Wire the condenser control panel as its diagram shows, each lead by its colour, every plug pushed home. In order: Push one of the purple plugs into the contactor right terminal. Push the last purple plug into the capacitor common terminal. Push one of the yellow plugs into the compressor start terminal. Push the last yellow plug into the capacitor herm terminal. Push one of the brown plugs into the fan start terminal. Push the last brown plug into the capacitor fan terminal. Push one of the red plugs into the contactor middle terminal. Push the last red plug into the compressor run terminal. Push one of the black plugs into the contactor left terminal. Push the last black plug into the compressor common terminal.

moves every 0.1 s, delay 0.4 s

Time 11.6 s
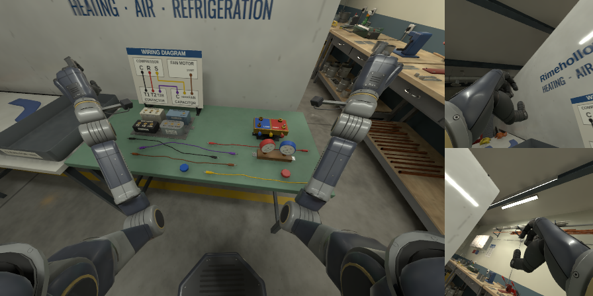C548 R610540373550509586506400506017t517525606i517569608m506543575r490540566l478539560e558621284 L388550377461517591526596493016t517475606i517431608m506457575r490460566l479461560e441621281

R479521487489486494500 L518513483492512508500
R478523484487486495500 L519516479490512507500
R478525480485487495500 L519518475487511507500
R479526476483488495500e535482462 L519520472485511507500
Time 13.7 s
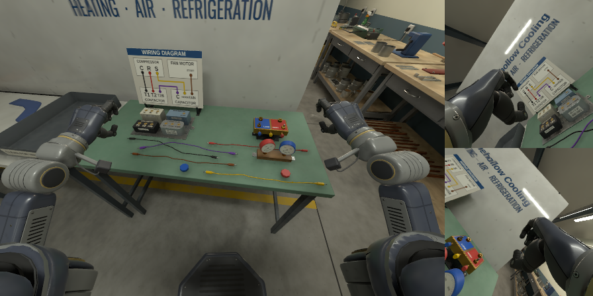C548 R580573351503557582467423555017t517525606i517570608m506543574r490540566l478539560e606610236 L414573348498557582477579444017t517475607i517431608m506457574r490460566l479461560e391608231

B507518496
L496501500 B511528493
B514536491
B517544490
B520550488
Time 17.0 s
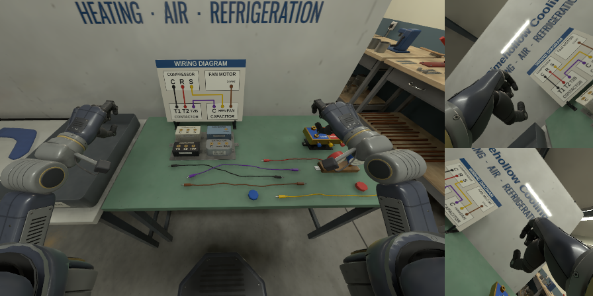C548 R575574351499561579466425557017t517525606i517570608m506543574r490540566l478539560e606609238 L413572348497557582477579444017t517475607i517431608m506457574r490460566l479461560e391608231

R444524499484491506500e496498536
R442525497484492507500e491499537
R441525496483492507500
R441526494483493506500
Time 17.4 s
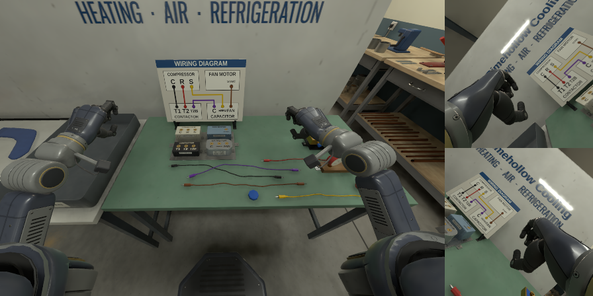C548 R555583352483574565465434566017t517525606i517570608m506543574r490540566l478539560e607609248 L413573348497557582477579444017t517475607i517431608m506457574r490460566l479461560e391608230

R441526492483495505500
R440527490483496505500e475501535
R441528489484496504500
R443528488484497503500
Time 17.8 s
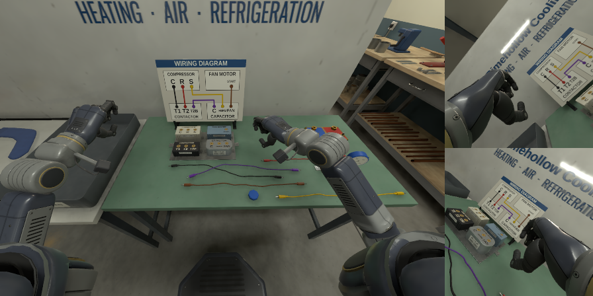C548 R529595350468585541462449577017t517525606i517570608m506543574r490540566l478539560e603608265 L413572348497557582477579444017t517475607i517431608m506457574r490460566l479461560e391608230

R445529487485499503500
R449529487486500502500e468504520
R454529487487501501500e470502517
R461529488489502500500e472503511
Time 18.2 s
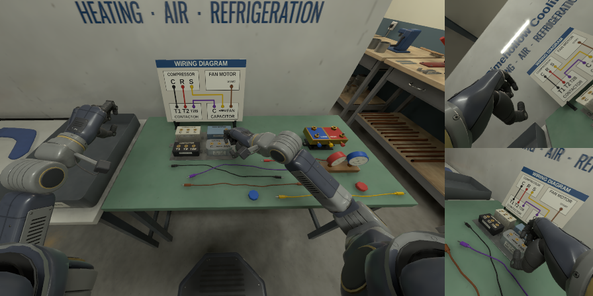C548 R502608346460590515459467585017t517525606i517570608m506543574r490540566l478539560e592609280 L413573348497557582477579444017t517475607i517431608m506457574r490460566l479461560e391608230

R467529489490503500500e475505507
R476526491492503500500e480504504
R484522493494502499500
R492512496
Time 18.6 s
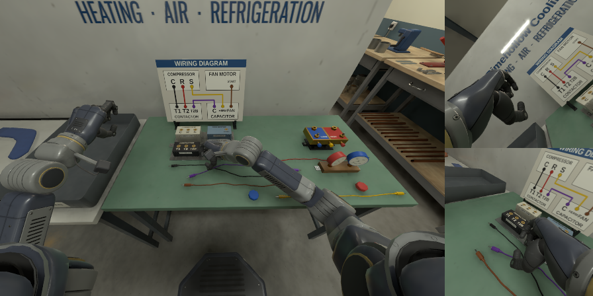C548 R479621340457590494459486590017t517525606i517570608m506543574r490540566l478539560e578611290 L414573348497557582477579444017t517475607i517431608m506457574r490460566l479461560e392608230

R499503499499501500500
R501499499
R501499499
R501500499t501504500i501496500
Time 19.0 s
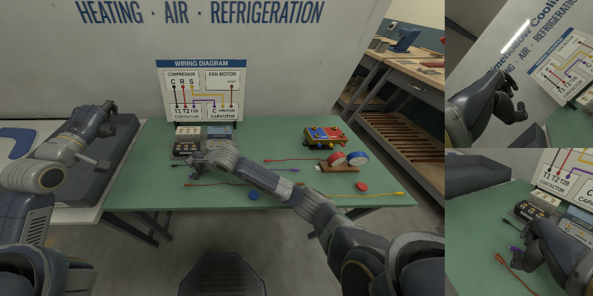C548 R467633335458589484463499593017t517525606i517570608m506543574r490540566l478539560e569613292 L414573348498557582477579444017t517475607i517431608m506457574r490460566l479461560e392608230

R502507499501498500500t501505500i501495500
R502515499501497501500i501495500
R502515499500498501500i500495500
R501512499500498500500t500501500i500495500
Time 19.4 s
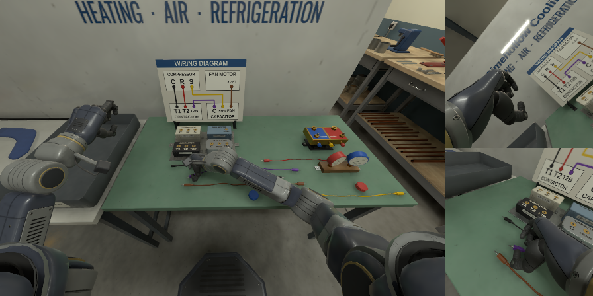C548 R466634335458589483463500593017t517525606i517570608m506543574r490540566l478539560e568613292 L414573348498557582477579444017t517475607i517431608m506457574r490460566l479461560e392608230

R501508499t500501500i500495500
R501504499t500503500i501495500
Rt500504500i501495500
Rt500504500i501495500
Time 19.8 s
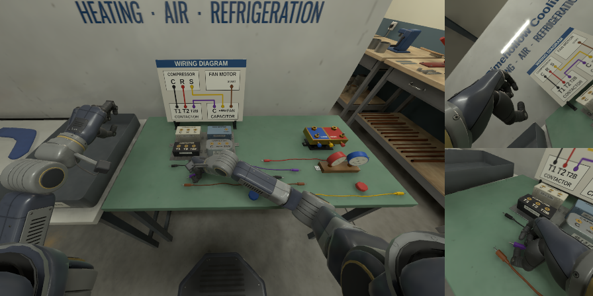C548 R466639335458589483461499592010t518529606i518565608m506543574r490540566l478539560e569615289 L414573348498557582477579444017t517475607i517431608m506457574r490460566l479461560e392608230

Rt500504500i500497500
Rt500501499i500498498
Rt500503497i501495496m500500497r500500497l501500497
Rt500505497i501494496
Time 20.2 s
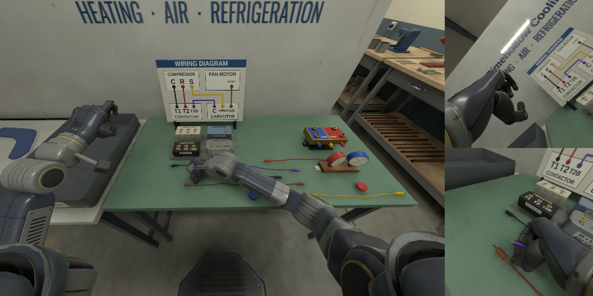C548 R466642335458589482460499591003t518532606i519558608m506543574r490540566l478539560e569616289 L414573348498557582477579444017t517475607i517431608m506457574r490460566l479461560e392608230

Rt500502499i500497499m500500497r500500497
Rm500500497r500500497l501500497
R501498499m500500497
R501495499501500500500t500501499m500500497r500500497l500500498
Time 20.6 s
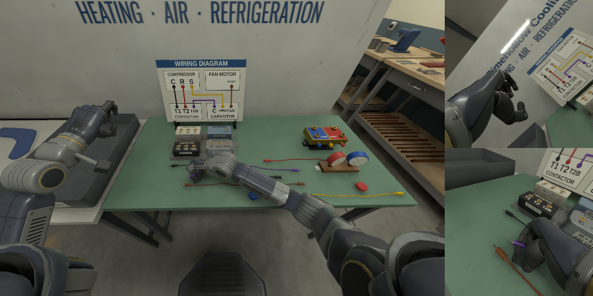C548 R466642335458589482460500591002t518533606i519556607m506543573r490540565l479539559e569616289 L414573348498557582477579444017t517475607i517431608m506457574r490460566l479461560e392608230

R500486499502499498500m500500497r500501498l500501498
R500474499504498495500e498485518
R500470502508497493500e496480523
R499473507512495490500m500501499r499501499l500501499e493478524
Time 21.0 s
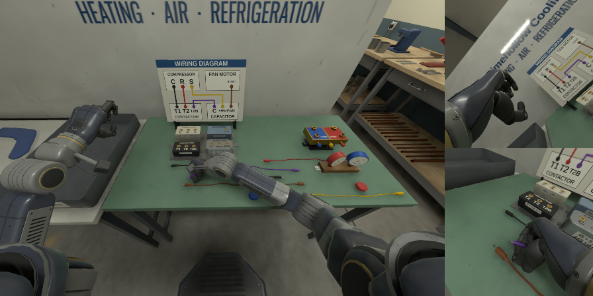C548 R466642335458589482460500591001t518534606i518557608m506543569r490540561l479539555e569616289 L414573348498557582477579444017t517475607i517431608m506457574r490460566l479461560e392608230

R498478511515494487500e490476524
R496482513518493485500e487474523
R496486515520492483500e486474521
R496487517520492482500e485475519
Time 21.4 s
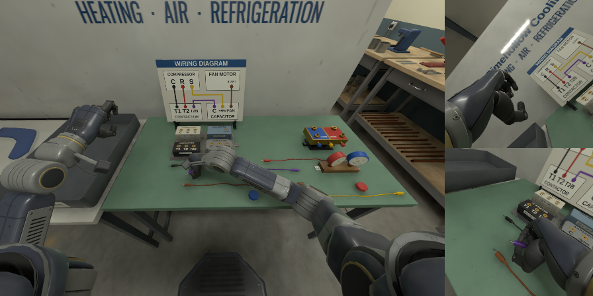C548 R466634335463592486458497591001t518534606i518557608m506543566r490541559l479540553e568610295 L414573348498557582477579444017t517475607i517431608m506457574r490460566l479461560e392608230

R496487516520492482500e484475517
R497488516521492481500e483475515
R497488516521492481500i501497498e483476512
R497488516520493481500
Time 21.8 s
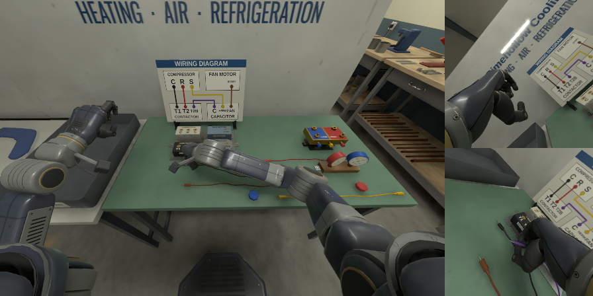C548 R466625343488599511445484582002t518534606i518557608m506544566r490541558l478541553e563599305 L414573348498557582477579444017t517475607i517431608m506457574r490460566l479461560e392608230

R497488516520493481500
R497489516519494481500
R498490516518495483500
R498491516516495484500
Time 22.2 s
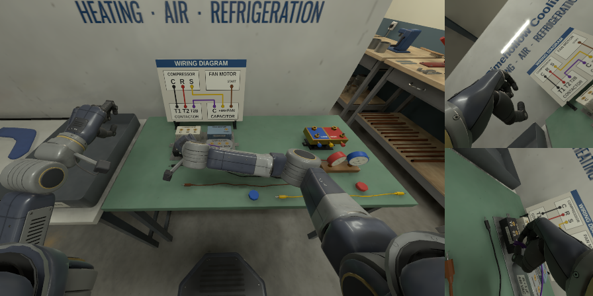C548 R465619352513590541430479568002t518534606i518557608m506544566r490541558l478541553e555588312 L414573348498557582477579444017t517475607i517431608m506457574r490460566l479461560e392608230

R499496517514496485500e489487503
R502503517512497487500t499500499
R504510517510498489500
R506518515507498491500
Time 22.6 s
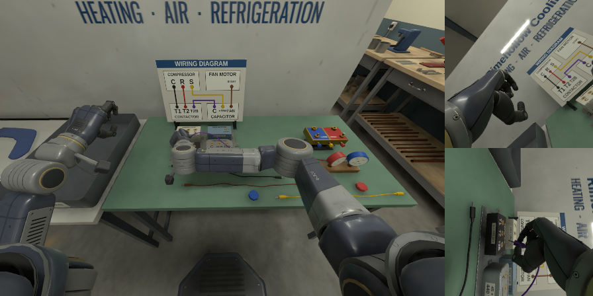C548 R464614361531568567419483555002t518534606i519557608m506544566r490541558l478541553e548580315 L414573348498557582477579444017t517475607i517431608m506457574r490460566l479461560e392608230

R506518511504499494500t500502500i500496499
R504511507
R502505502
hold
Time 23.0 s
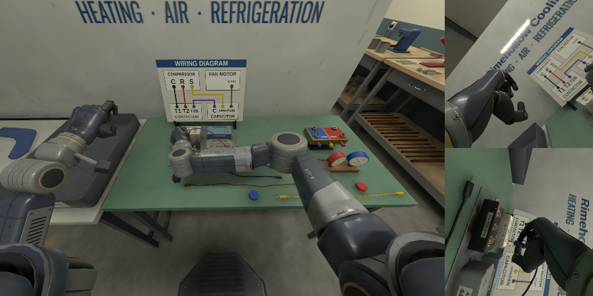C548 R464613368539549578414490549002t518534606i519557608m506544566r490541558l478541553e544577315 L414573348498557582477579444017t517475607i517431608m506457574r490460566l479461560e392608230

R502500499
hold
hold
hold
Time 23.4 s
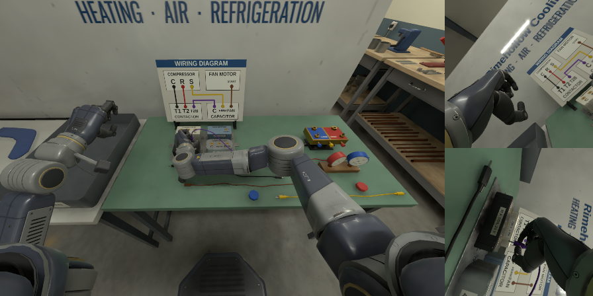C548 R466619373541541581412494548002t518534607i518556608m506544566r490541558l478541553e544579315 L414573348498557582477579444017t517475607i517431608m506457574r490460566l479461560e392608230

R500502499499499498500
R500506500498499497500
R501506500499499498500
R501506499499499499500
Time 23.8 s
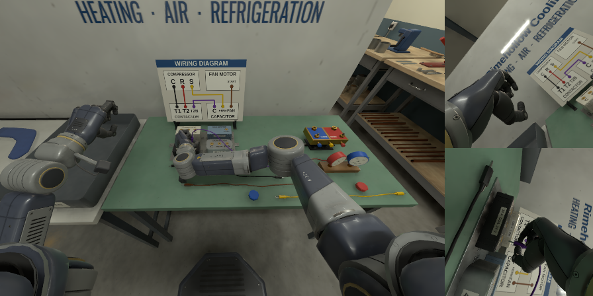C548 R466620373541542581412494548002t518534607i518556608m506544566r490541558l478541553e544579315 L414573348498557582477579444017t517475607i517431608m506457574r490460566l479461560e392608230

R501505499
R501504499
R501505499e497499500
R501505499
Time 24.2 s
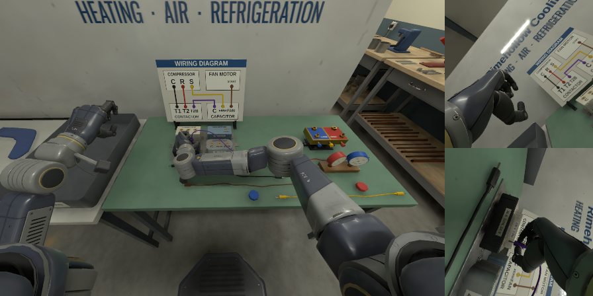C548 R466622373542542581412498547002t518534607i518556608m506544566r490541558l478541553e544580314 L414573348498557582477579444017t517475607i517431608m506457574r490460566l479461560e392608230

hold
Rt501503498i501496497
Ri501495497m500500499r500501499
Rt501504498i501494497m500500498r500501498l500500499
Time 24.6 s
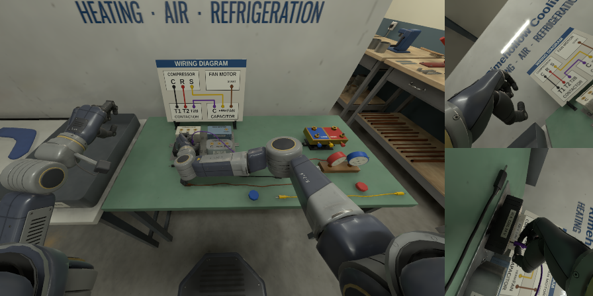C548 R466625373541542581411498546002t517534606i518556608m506544566r490541558l478541553e543580314 L414573348498557582477579444017t517475607i517431608m506457574r490460566l479461560e392608230

Rt501505498i501493496
R502501499t502511495i503488493m500501500r500501500
R503503498501500501500t503520488i505480486m500500501r500500501l501500501
R503505498t505527481i507475479l501500500
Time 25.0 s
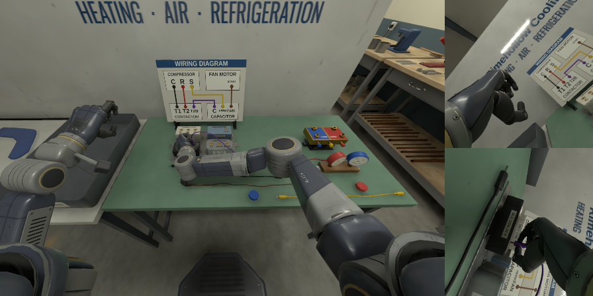C548 R466625373541542581411498546001t517534606i519556608m506544565r490542558l478541553e543580314 L414573348498557582477579444017t517475607i517431608m506457574r490460566l479461560e392608230

R503508498501500502500i507475478m500500499r500500499
R503509498t505528480i507473477
R502511497500500501500l500501499
R502513497500500501500r500501499
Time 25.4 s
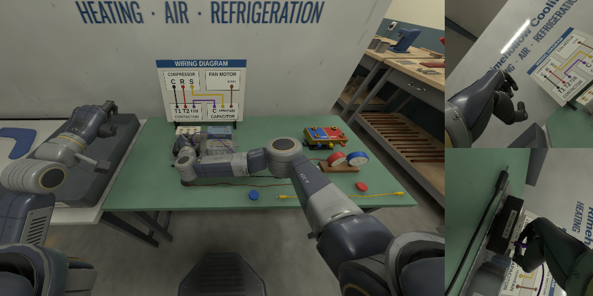C548 R466625373541542581411497546000t517535606i519556608m506545564r490542558l478541552e543580314 L414573348498557582477579444017t517475607i517431608m506457574r490460566l479461560e392608230

R502514497500500501500
R502514497499500501500
R502514497499500501500
R501510498498500499500
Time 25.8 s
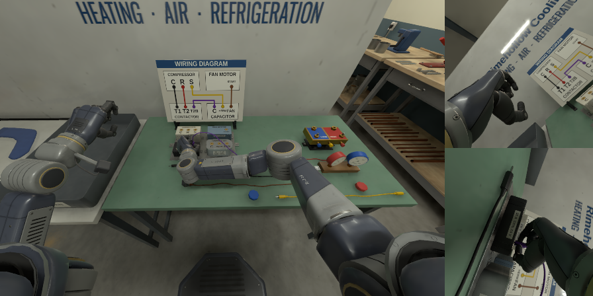C548 R466628374540541582412494546000t517537606i518557608m506545563r490543557l478542551e544582314 L414573348498557582477579444017t517475607i517431608m506457574r490460566l479461560e392608230

R500503499497500496500
R499499499497500496500
R500499499
R500499499499499499500
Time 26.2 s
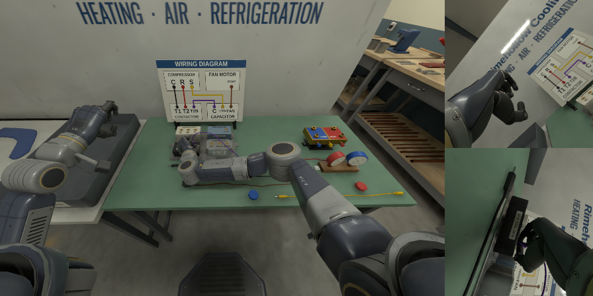C547 R466629374540541582412492546000t514538605i518558608m506545563r490543556l478542551e544584314 L414573348498557582477579444017t517475607i517431608m506457574r490460566l479461560e392609231

hold
hold
Rt505525481i507473478m500500499
Rt504521485i506476482m500501498r500500499l500500499
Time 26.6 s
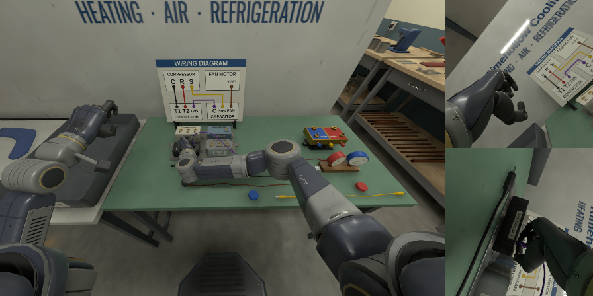C548 R466628373541542581412497547000t516537605i518557608m506545563r490543556l478542551e543582314 L414573348498557582477579444017t517475607i517431608m506457574r490460566l479461560e392608230

R501499499t504518488i505479486r500501498
Rt503514492i504483490m500501498l500501498
R501497499t502509495i503487493m500501498r500501498
R501496499t501505497i502492496m500501498r499501498l500501498
Rt500501499i501496498m500500499l500500499
Rm500499503r500499502l501499502
Rm500498505r500499504l501498504
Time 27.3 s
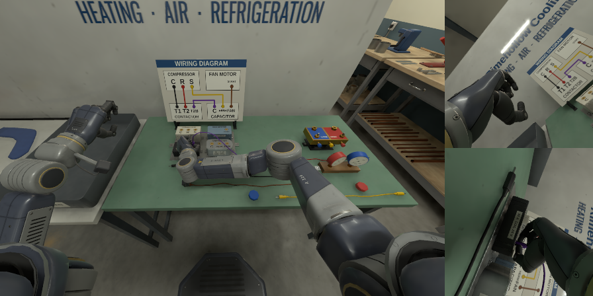C548 R466628373541542581411498546000t516536606i518557609m506546561r490544555l478543549e544582314 L414573348498557582477579444017t517475607i517431608m506457574r490460566l479461560e392608230

Rt500502499m500498506r500498505l501498504
Ri500497498m500499503r500499502l500499501 L502500499
R501497498t500501500i500499500m500501498r500500498l500501499 L508502501498502498500
R500497495t500499500i500501500m500500498r500502498l500501499 L516505504496504496500
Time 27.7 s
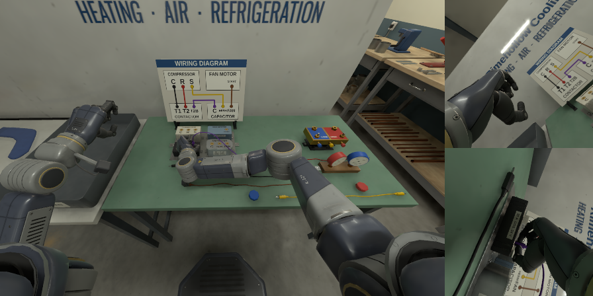C548 R466628373541542581411498546002t517535606i519557609m506546560r490544554l478543549e544582313 L414573348498557582477579444017t517475607i517431608m506457574r490460566l479461560e392608230

R497497489t500498500i500502500m500500498r500501498l500501499 L523509508493505495500
R494496484t500496500i500503499m500501498l500500499e493497500 L528512512491506494500
R490490479t500495500i500506499m500501500r500499500 L533514514490507492500
R492484475499500500500t500493500i499510499m500499505r500500503l500500501 L537516514489507492500
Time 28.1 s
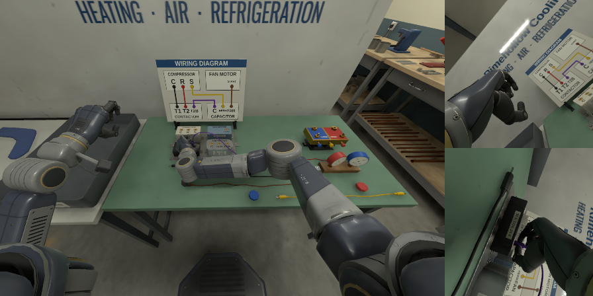C548 R466627373541542581411498546002t517534607i518558609m506545564r490542557l478542551e544582314 L416574349501559581478579442017t517475607i517431608m506457574r490460566l479461560e392608231

R513480474495502500500t500495500i499507499m500499506r500499504l501498506 L542517513488507492500
R538476476490504501500m500500506r500497505l501498504e534490507 L546518513487507492500e500495535
R556474482487505502500m500500506r500498506l501498505e551488505 L552519512486508492500e502494538
R564474486485505504500m500499505r500500504l500501503e560489500 L555520511486507493500e507495540
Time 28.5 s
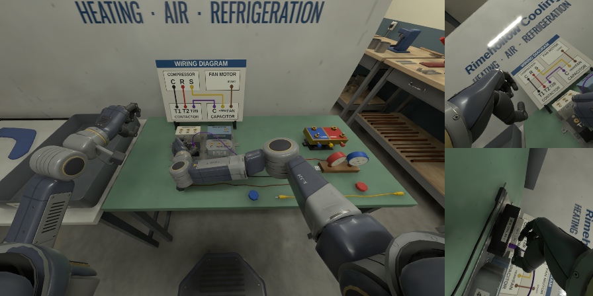C548 R463624365541542581411498546010t517529606i518563608m506545563r490543556l477542550e541581314 L429580354515569570480572434017t517475607i517431608m506457574r490460566l479461560e390608240

R566474490484505505500m500499504r500501503l500500503e565489493 L559520508486507495500e511497541
R566473493484504505500r500500502e566490486 L562521504486506496500e517497543
R566471495486503507500e567492477 L564520501486505496500e522496543
R566471496489502508500r500499501l501500501e567494468 L565519500486504497500e526495542
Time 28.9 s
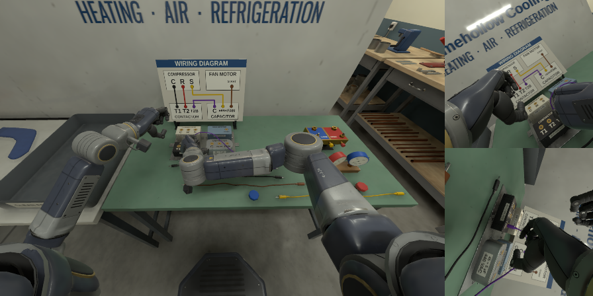C548 R480614356544555571414503550016t517526606i517568608m506544571r490540563l478539556e554577316 L451589359531579552479559422017t517475607i517431608m506457574r490460566l479461560e391606256

R566471496492501509500e565498458 L566517497487504498500e530494542
R567472497496500509500l501500501e561503449 L566516495487503498500e534493540
R566473497500500509500l500499501e554508441 L566515494488501499500e539492538
R565474497504500509500e544513436 L566514492488500499500e544491535
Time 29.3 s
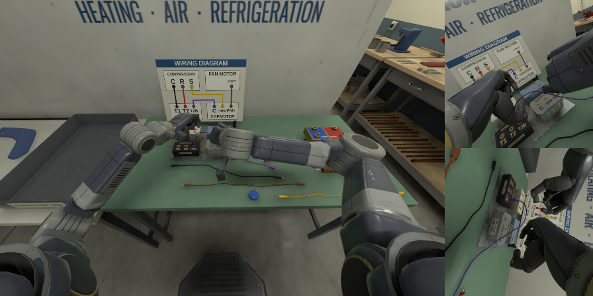C548 R508602352540573555416506553015t517526606i517568608m506543574r490541565l478540558e584573309 L479599361541586530475542413017t517475607i517431608m506457574r490460566l479461560e398604274

R565476497508501509500e534519432 L566513490488500499500e547491530
R566478497511503508500e522523432 L566514489489500499500e550491525
R565480496513505506500e511525436 L565515487490500499500e551492519
R562481495514506504500 L562517485491499499500e550492514
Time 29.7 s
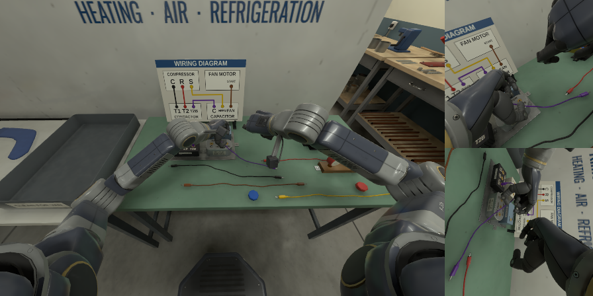C548 R537591351529580552415496553015t517526606i517568608m506543574r490540566l479539560e610574287 L508607358543590511473524407017t517475607i517431608m506457574r490460566l479461560e413601292

R554484495513506503500 L554519485492499500500
R543488496511506502500 L543519486494499500500
R523493497506504500500 L523511491497500500500
R506497499 L506503497
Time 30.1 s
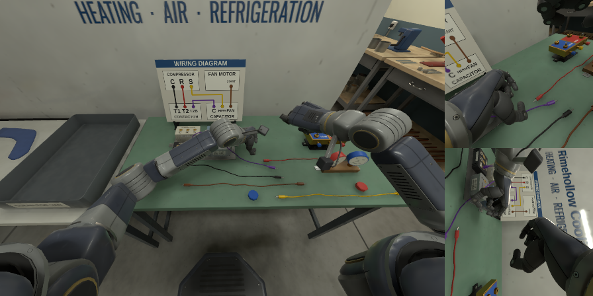C548 R565581350523573565419477554015t517526606i517568608m506543574r490540566l478539560e620584256 L538614353544590495474508404017t517475607i517431608m506457574r490460566l479461560e434597304

R498499500 L498499500500500499500
hold
hold
hold
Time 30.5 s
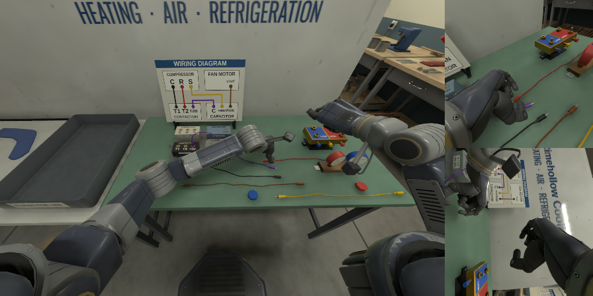C548 R581576349525564572424467556015t517526606i517568608m506543574r490540566l478539560e618592241 L553620348543589488474500403017t517475607i517431608m506457574r490460566l479461560e450595306

hold
R498500499
hold
hold
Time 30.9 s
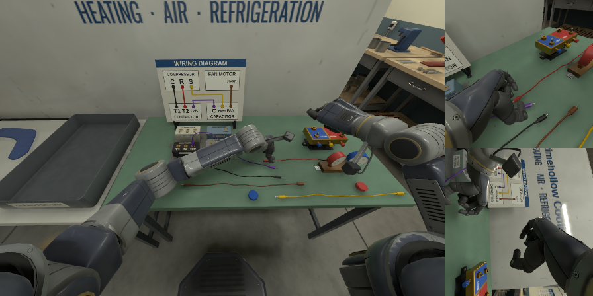C548 R581576349526564572424468556015t517526606i517568608m506543574r490540566l478539560e618592241 L553620348544589488474500403017t517475607i517431608m506457574r490460566l479461560e450596306

hold
L489512500
L479525501500499500500
L475530503e479517489
R498499499501500500500 L477528503e481514490
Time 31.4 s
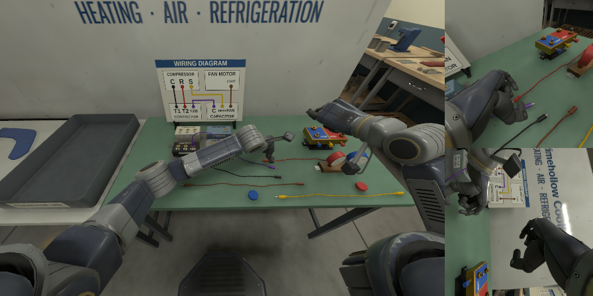C548 R581576349526564572424468556015t517526606i517568608m506543574r490540566l478539560e618592241 L553620348544589488474500403017t517475607i517431608m506457574r490460566l479461560e450596306

L485517502
L495505500
hold
hold
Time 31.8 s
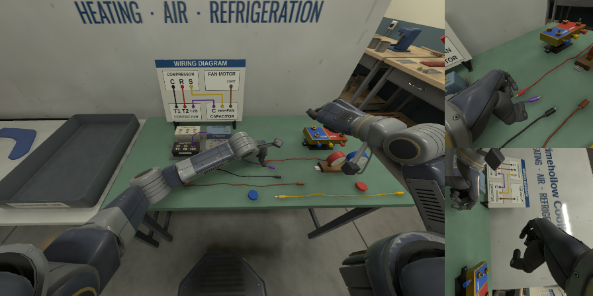C548 R581576349526564572424468556015t517526606i517568608m506543574r490540566l478539560e618592241 L546629349544589488475500403017t517475607i517431608m506457574r490460566l479461560e444601302

hold
hold
L498500500
hold
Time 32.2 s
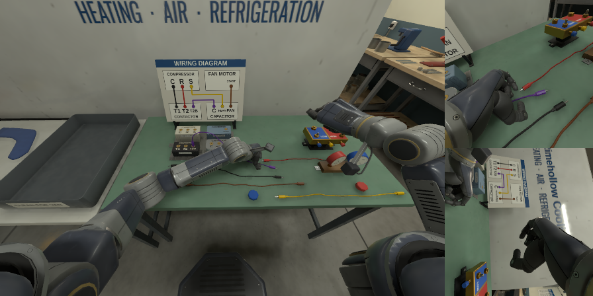C548 R581576349526564572424467556015t517526606i517568608m506543574r490540566l478539560e618592241 L543634350544589488475500403017t517475607i517431608m506457574r490460566l479461560e441603301

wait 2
L499508500501502500500
L500516500501504500500
L500516500500503500500
L501512499500502500500
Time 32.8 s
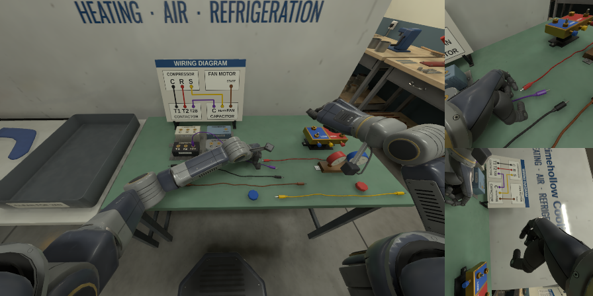C548 R581576349526564572424467556015t517526606i517568608m506543574r490540566l478539560e618592241 L542634350544589488475500403017t517475607i517431608m506457574r490460566l479461560e441603301

L506507497500502500500
L510502496
L512500495
L512500495
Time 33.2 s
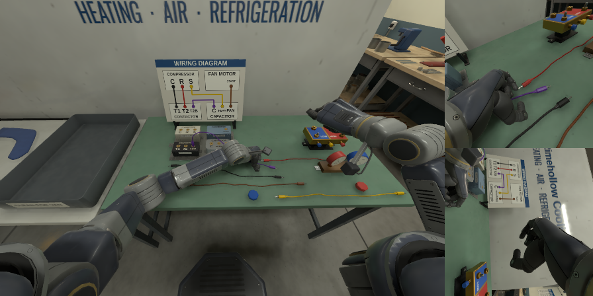C548 R581576349526564572424467556015t517526606i517568608m506543574r490540566l478539560e618592241 L543639350543589487472500404017t517475607i517431608m506457574r490460566l479461560e441605299

L512500495
L512500495
L512500495t500501500e510495503
L512500495
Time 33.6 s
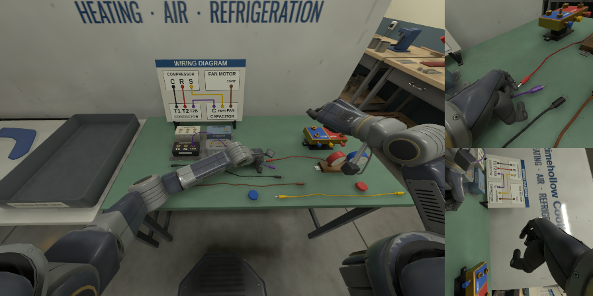C548 R581576349526564572424467556015t517526606i517568608m506543574r490540566l478539560e618592241 L547641349543589486470500405017t517475606i517431608m506457574r490460566l479461560e444605300

L512500495
L512500495
L507500497
hold
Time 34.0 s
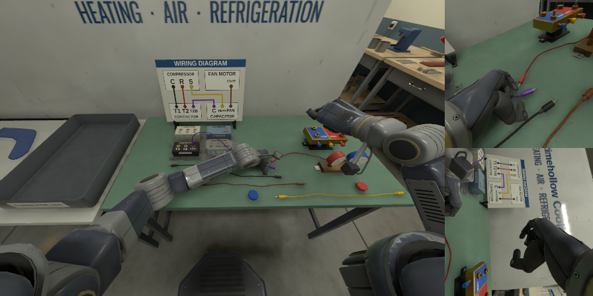C548 R581576349526564572424467556015t517526606i517568608m506543574r490540566l478539560e618592241 L552641347543589486470500405017t517475606i517431608m506457574r490460566l479461560e448604301

Li500499501
hold
Li499499501
L499500499t499500501
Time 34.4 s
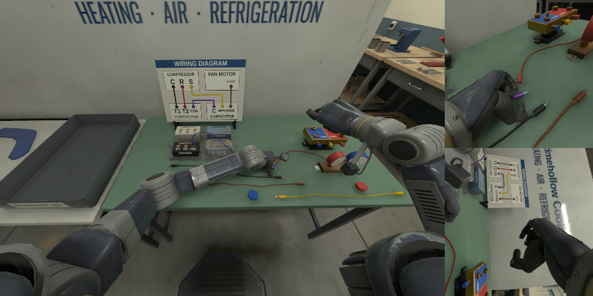C548 R581576349526564572424467556015t517526606i517568608m506543574r490540566l478539560e618593241 L557642346543589486470500405017t517476606i517431607m506457574r490460566l479461560e452603301

hold
Lt500495500i500505500
L499502499500501500500i501505500
Li501505500
